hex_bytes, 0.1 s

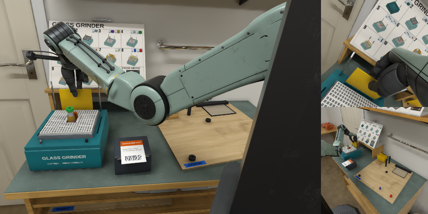R -317 317 751, -2 100 8, -12 -8 99, 0, tips 20 47 148, 31 64 149, 9 64 149, -13 51 67. Base. Camera 509, 2 44 90, 100 -5 0

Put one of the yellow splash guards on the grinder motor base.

804800814800800800FF8800800800800800800800800800800800800800800800
